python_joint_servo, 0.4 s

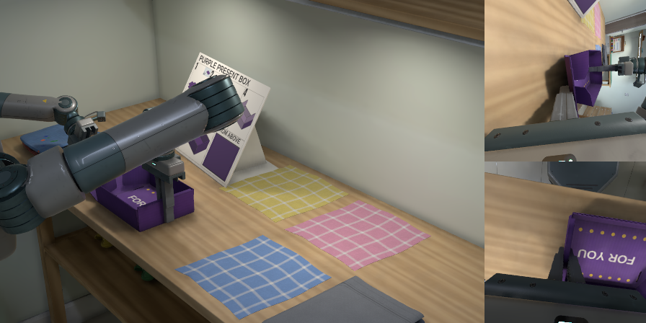R joints 112 28 -120 115 -79 65 -94, 530 -119 818, 0 -1 -100, 12 99 -1, 9. L joints 76 59 -88 99 -41 56 11, 563 178 829, -10 -85 -51, -6 -51 86, 0. Torso joints 565. Base. Camera -564 -1524 1754, 64 65 -41, 71 -71 -3
right.servo_j([1.963, 0.486, -2.096, 2.009, -1.380, 1.139, -1.633])
right.gripper.move(0.009)
left.servo_j([1.320, 1.027, -1.529, 1.729, -0.707, 0.984, 0.184])
left.gripper.move(0.000)
torso.move(0.565)
base.move(0.000, 0.000, 0.000)

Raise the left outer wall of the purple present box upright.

right.servo_j([1.967, 0.475, -2.100, 2.007, -1.381, 1.147, -1.625])
right.gripper.move(0.005)
left.servo_j([1.289, 1.066, -1.500, 1.652, -0.663, 1.074, 0.096])
left.gripper.move(0.003)
